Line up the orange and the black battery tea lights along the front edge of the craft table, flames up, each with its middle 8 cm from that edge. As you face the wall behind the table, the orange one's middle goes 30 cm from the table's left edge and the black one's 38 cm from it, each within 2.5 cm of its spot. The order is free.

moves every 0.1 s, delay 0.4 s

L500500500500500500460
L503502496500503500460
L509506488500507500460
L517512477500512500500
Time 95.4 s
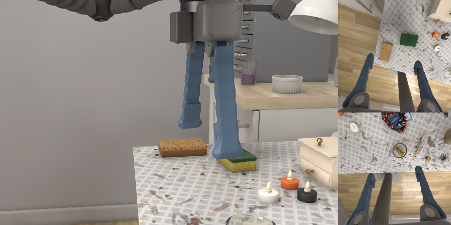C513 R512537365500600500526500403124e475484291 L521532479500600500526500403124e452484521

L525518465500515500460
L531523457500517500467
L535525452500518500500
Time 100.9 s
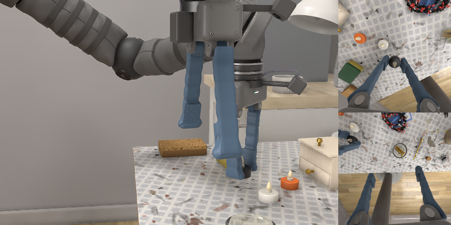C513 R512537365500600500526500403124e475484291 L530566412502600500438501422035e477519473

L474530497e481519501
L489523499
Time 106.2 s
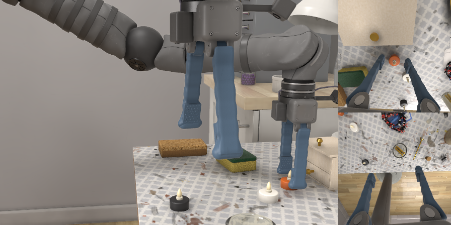C513 R512537365500600500526500403124e475484291 L562578432500600500502500400062e485512463

hold
L500500500499500500471
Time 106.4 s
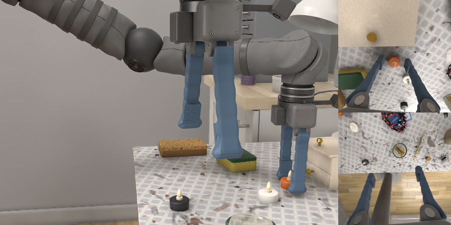C513 R512537365500600500526500403124e475484291 L562580432500600500502500400062e485513463

hold
hold
hold
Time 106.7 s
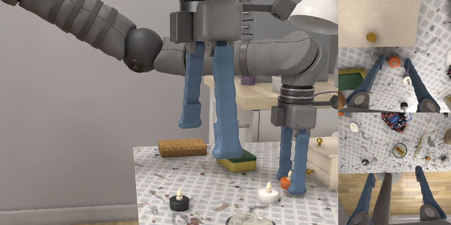C513 R512537365500600500526500403124e475484291 L562580432500600500502500400062e485513463

hold
hold
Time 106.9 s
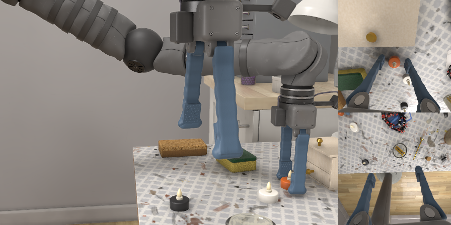C513 R512537365500600500526500403124e475484291 L562580432500600500502500400062e485513463

hold
hold
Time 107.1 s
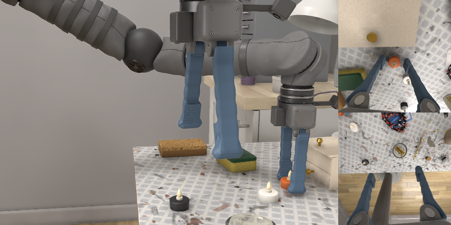C513 R512537365500600500526500403124e475484291 L562580432500600500502500400046e485513463

L494492499
L487485499
L471480498
L456481498
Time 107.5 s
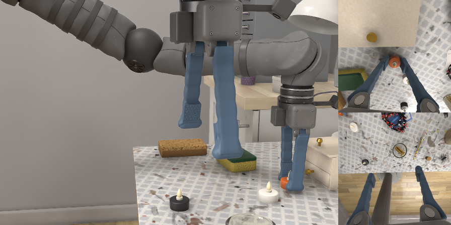C513 R512537365500600500526500403124e475484291 L562580432500600499502499400035e485513463

L443486497
L436492497
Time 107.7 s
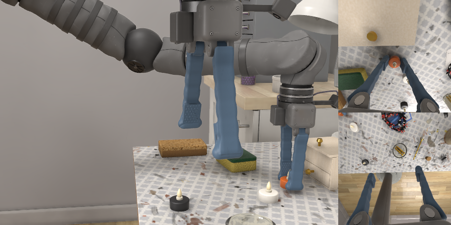C513 R512537365500600500526500403124e475484291 L561579431500600499502499400035e484513463

L432497497
L431499497e469508538
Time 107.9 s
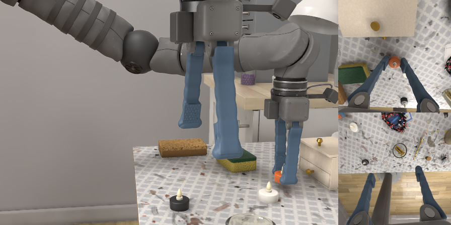C513 R512537365500600500526500403124e475484291 L557576431501600499502499400035e483514467

L430500497e470506535
L431501496e471504532
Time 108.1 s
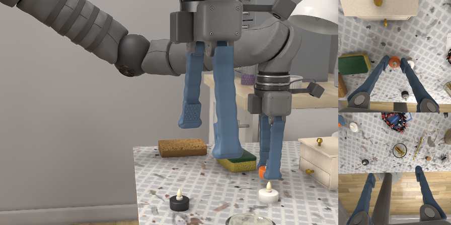C513 R512537365500600500526500403124e475484291 L548573431501600500502500400035e478517474

L432503496e472502529
L435506496e474501526
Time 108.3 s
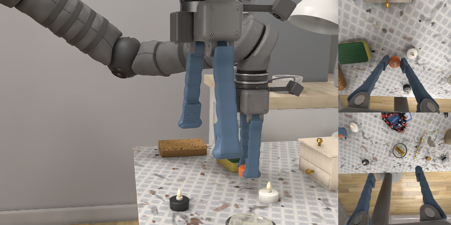C513 R512537365500600500526500403124e475484291 L537573430502600500502500400035e473519481

L446510497501499502500e477503519
L460513498
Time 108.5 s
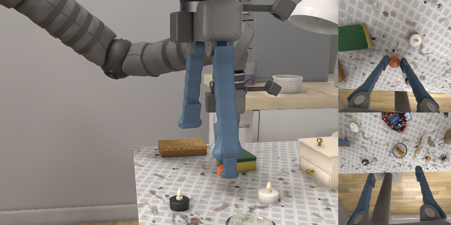C513 R512537365500600500526500403124e475484291 L526573430502600500502500400035e468520487

L476511499
L488506499500500501500
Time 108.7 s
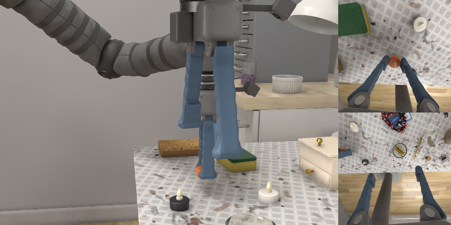C513 R512537365500600500526500403124e475484291 L516573429501600500502500400035e463520492

hold
L499501500
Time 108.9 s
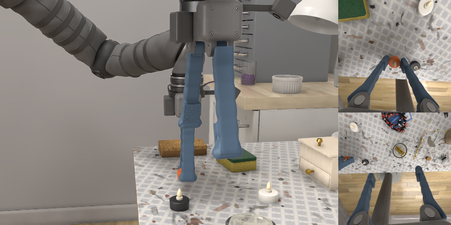C513 R512537365500600500526500403124e475484291 L507575429501600500503500400035e459521496

hold
hold
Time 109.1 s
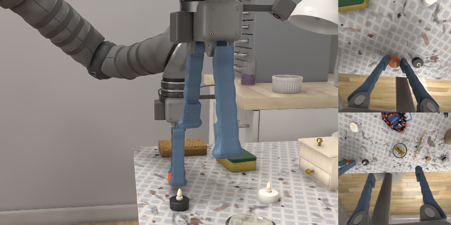C513 R512537365500600500526500403124e475484291 L503576429500600501503501400035e457522497

L501505501
L501510502499500500500
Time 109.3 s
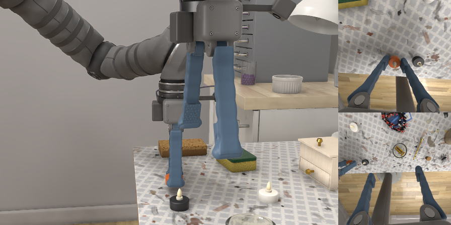C513 R512537365500600500526500403124e475484291 L503577428500600500503500400035e456522497

L501511502
L501509501499500500525
hold
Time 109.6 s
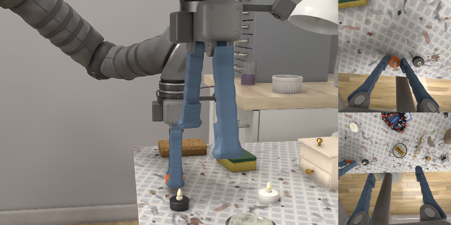C513 R512537365500600500526500403124e475484291 L503577429500600500503500400035e456522497

hold
L500501500
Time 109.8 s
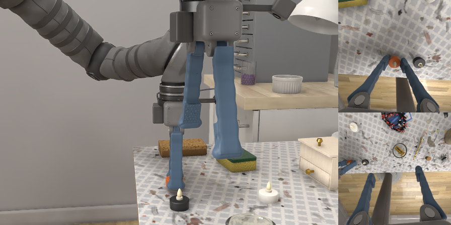C513 R512537365500600500526500403124e475484291 L503579429500600500503500400035e456522497

hold
hold
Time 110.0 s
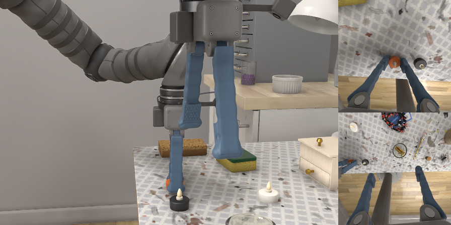C513 R512537365500600500526500403124e475484291 L503580429500600500503500400035e455523497

hold
hold
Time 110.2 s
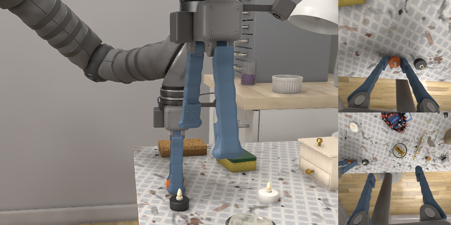C513 R512537365500600500526500403124e475484291 L503580429500600499503499400046e455523497

L500491500
L500481500
